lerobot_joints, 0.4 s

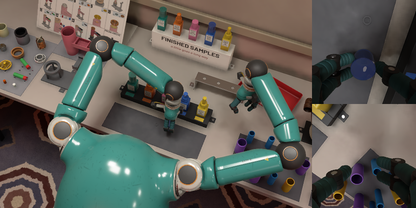R joints 152 98 -94 108 115 -102 90, 457 -331 179, -1 1 -100, 68 -73 -1, 35, tips 0 -26 146, 12 25 147, -12 25 147. L joints 148 33 -94 108 -69 71 106, 376 -77 38, 0 0 -100, 99 10 0, 26, tips 0 23 145, 12 -21 147, -12 -21 146. Torso joints 279. Base. Camera -477 -301 1520, 52 18 -84, 35 -94 2
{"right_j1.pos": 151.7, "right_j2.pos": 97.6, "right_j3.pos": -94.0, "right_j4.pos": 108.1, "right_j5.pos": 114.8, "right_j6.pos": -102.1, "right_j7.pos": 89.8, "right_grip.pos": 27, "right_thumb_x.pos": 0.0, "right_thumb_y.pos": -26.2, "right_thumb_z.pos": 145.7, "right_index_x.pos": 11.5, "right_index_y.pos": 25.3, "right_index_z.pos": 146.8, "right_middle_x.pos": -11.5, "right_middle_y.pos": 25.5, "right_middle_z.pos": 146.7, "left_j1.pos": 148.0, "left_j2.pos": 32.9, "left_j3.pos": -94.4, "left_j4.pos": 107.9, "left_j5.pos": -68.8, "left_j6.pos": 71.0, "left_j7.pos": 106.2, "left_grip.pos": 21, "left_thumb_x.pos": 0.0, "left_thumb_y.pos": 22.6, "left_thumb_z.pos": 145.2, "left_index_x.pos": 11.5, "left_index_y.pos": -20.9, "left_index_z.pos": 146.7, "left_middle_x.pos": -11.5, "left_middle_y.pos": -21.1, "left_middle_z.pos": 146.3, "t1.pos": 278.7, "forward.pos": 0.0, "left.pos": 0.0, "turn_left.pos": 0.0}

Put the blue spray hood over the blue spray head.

{"right_j1.pos": 151.7, "right_j2.pos": 97.6, "right_j3.pos": -94.0, "right_j4.pos": 108.1, "right_j5.pos": 114.8, "right_j6.pos": -102.1, "right_j7.pos": 89.8, "right_grip.pos": 27, "right_thumb_x.pos": 0.0, "right_thumb_y.pos": -25.5, "right_thumb_z.pos": 145.8, "right_index_x.pos": 11.5, "right_index_y.pos": 26.0, "right_index_z.pos": 146.7, "right_middle_x.pos": -11.5, "right_middle_y.pos": 25.2, "right_middle_z.pos": 146.6, "left_j1.pos": 151.0, "left_j2.pos": 34.3, "left_j3.pos": -89.5, "left_j4.pos": 98.9, "left_j5.pos": -62.6, "left_j6.pos": 79.8, "left_j7.pos": 95.6, "left_grip.pos": 9, "left_thumb_x.pos": 0.0, "left_thumb_y.pos": 15.6, "left_thumb_z.pos": 143.7, "left_index_x.pos": 11.5, "left_index_y.pos": -15.9, "left_index_z.pos": 144.7, "left_middle_x.pos": -11.5, "left_middle_y.pos": -16.5, "left_middle_z.pos": 144.4, "t1.pos": 278.8, "forward.pos": -0.1, "left.pos": -0.1, "turn_left.pos": 0.0}
